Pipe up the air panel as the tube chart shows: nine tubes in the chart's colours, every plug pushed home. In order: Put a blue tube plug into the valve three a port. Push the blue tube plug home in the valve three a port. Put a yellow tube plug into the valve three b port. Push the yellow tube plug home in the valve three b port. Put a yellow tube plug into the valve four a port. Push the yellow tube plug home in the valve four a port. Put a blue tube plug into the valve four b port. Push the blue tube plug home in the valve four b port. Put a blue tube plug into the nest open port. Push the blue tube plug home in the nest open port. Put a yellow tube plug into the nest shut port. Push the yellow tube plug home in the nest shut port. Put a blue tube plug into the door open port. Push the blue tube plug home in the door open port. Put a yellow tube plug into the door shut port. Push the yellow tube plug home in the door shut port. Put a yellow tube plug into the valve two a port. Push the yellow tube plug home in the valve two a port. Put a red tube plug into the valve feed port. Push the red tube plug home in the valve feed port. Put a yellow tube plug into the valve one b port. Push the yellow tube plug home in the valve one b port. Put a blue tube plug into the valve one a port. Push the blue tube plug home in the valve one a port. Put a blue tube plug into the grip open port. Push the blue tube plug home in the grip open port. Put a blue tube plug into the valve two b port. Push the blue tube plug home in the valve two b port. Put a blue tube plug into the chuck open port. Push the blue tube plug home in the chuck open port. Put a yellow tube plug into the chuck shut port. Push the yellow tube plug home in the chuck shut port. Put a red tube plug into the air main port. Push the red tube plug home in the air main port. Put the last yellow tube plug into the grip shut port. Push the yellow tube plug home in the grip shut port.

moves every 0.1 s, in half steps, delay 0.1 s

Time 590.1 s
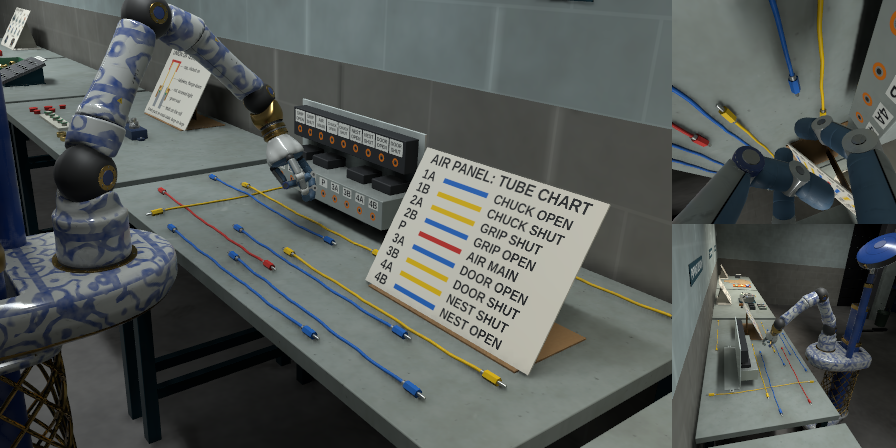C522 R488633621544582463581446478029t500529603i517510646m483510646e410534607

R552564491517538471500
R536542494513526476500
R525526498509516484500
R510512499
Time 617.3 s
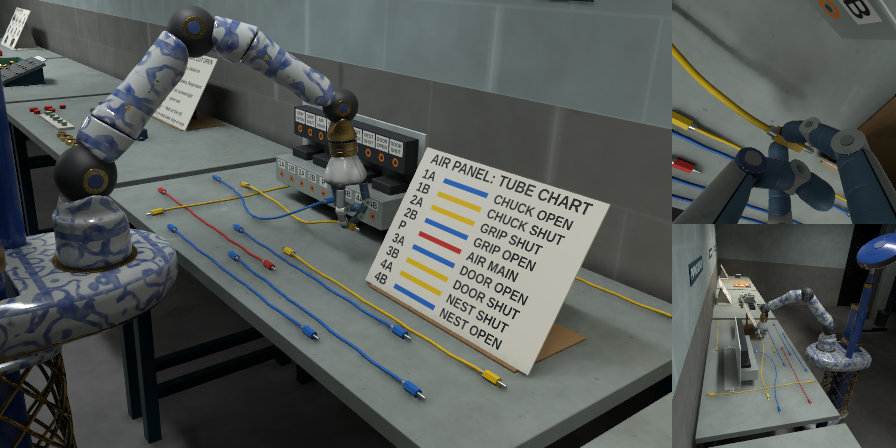C522 R508632597510599497578490439017t500529602i510501643m489501644e431533586

R473490543502426493500
R471496546502426493500
R469500551501426491500
R466502554501428489500
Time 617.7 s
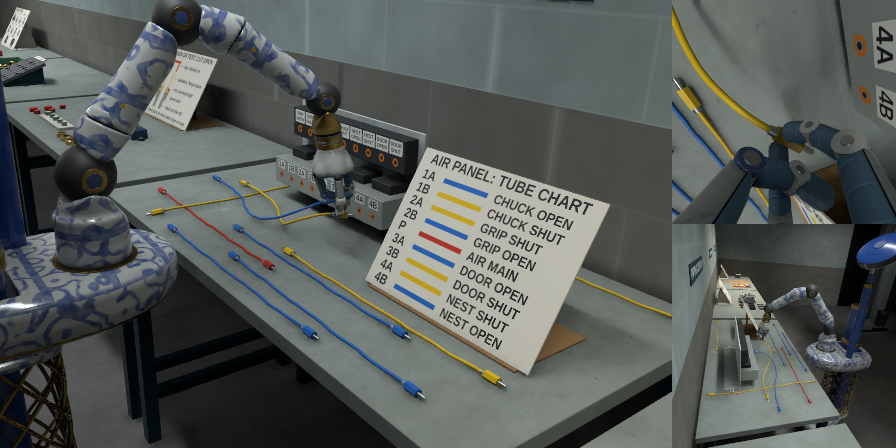C522 R503630605515599504597486481017t500529602i510501643m489501644e427529583

R463502557499428485500
R465502557497428484500
R472502552497428484500
R482508546497432484500
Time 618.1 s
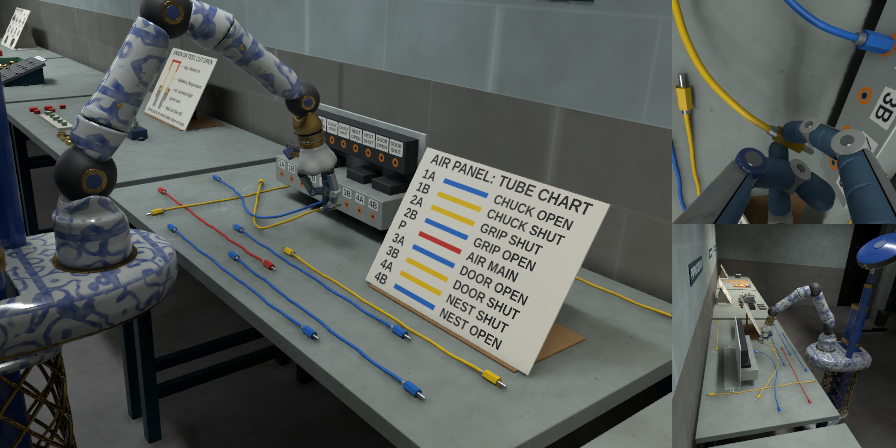C522 R496631619522597513589475538017t500529602i510501643m489501644e422526580

R503520550498456488500
R520532552499482496500
R527532541500496500500
R522522522
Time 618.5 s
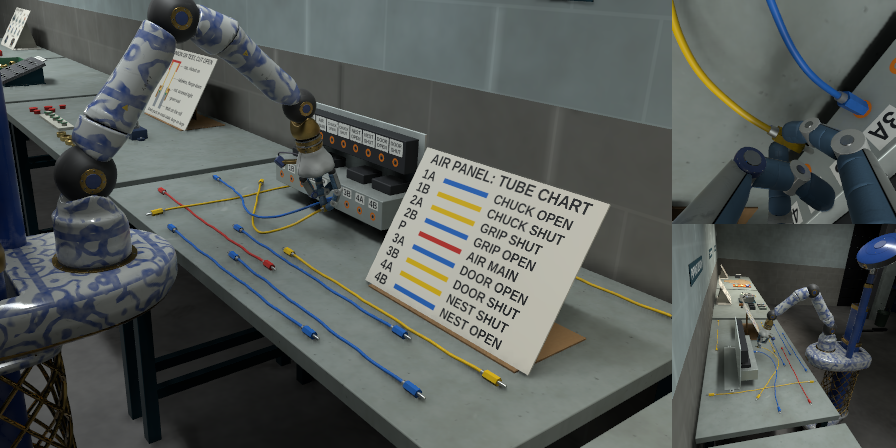C522 R498636629523596516578472556017t500529602i510501643m489501644e427530584

R511510509
hold
hold
hold
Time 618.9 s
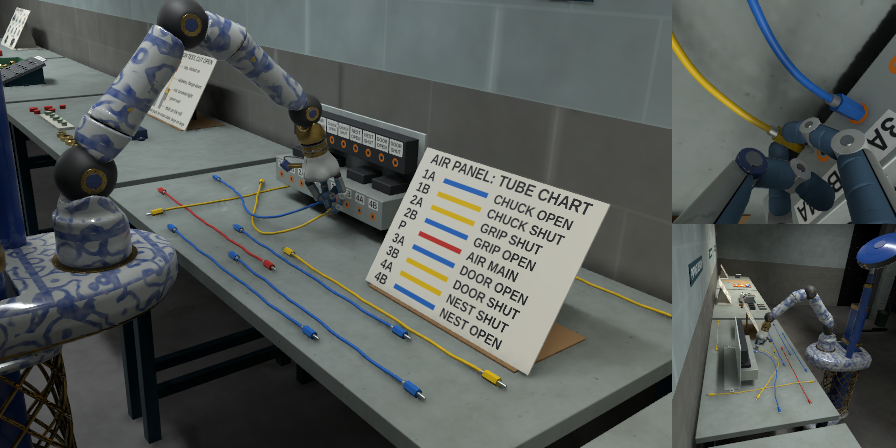C522 R500638630523596517578471556017t500529602i510501643m489501644e428531585

R505496502498494505500
R508496506493488509500
R511498507493488511500
R509498507494490508500
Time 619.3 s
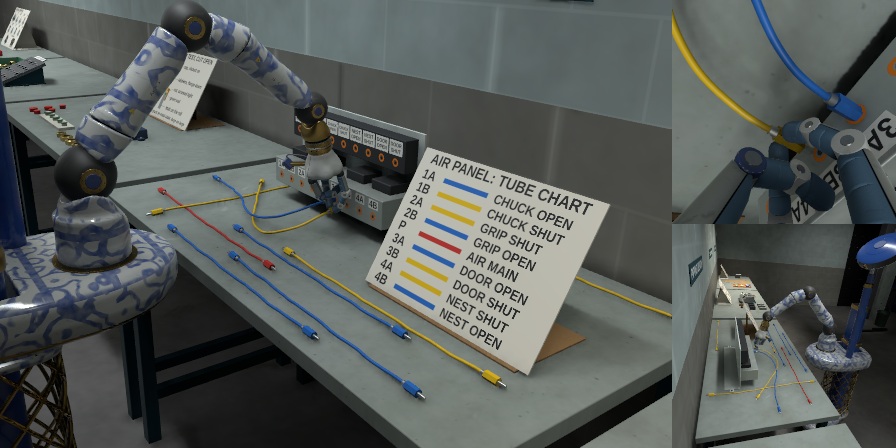C522 R501637630519597515576476561017t500529602i510501643m489501644e430533585

R508498506
R506500504
R506500504
R506500504
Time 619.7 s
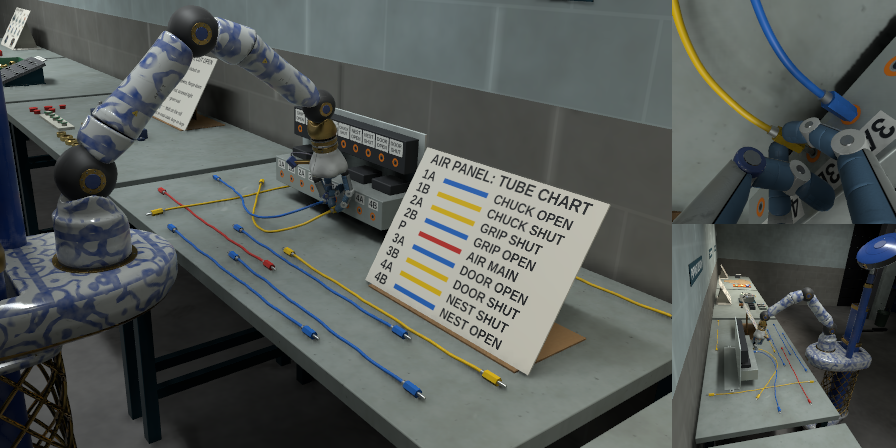C522 R502637632516598514575479563017t500529602i510501643m489501644e433535586

hold
hold
hold
hold
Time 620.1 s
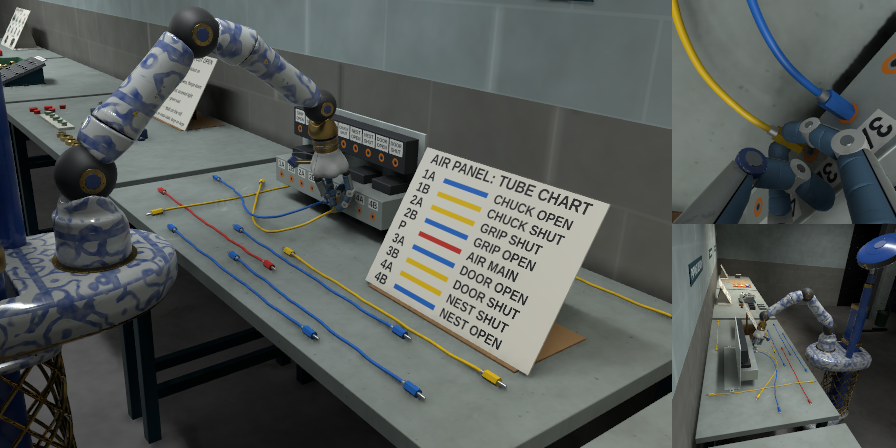C522 R503637632516598514575479563017t500529602i510501643m489500644e433535587

R500496500
R503492501
R503492501
R503492501
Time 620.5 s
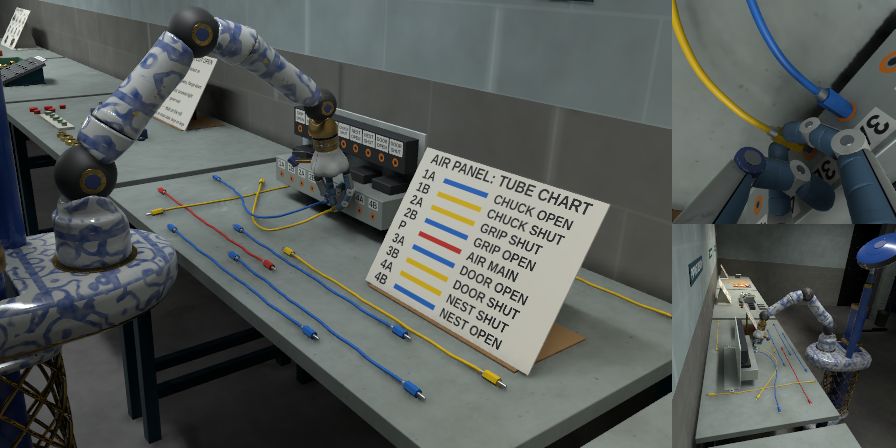C522 R503636632516598514575479563017t500529602i510501643m489500644e433535586

R503494501
R503496503
R505498502
R506498504
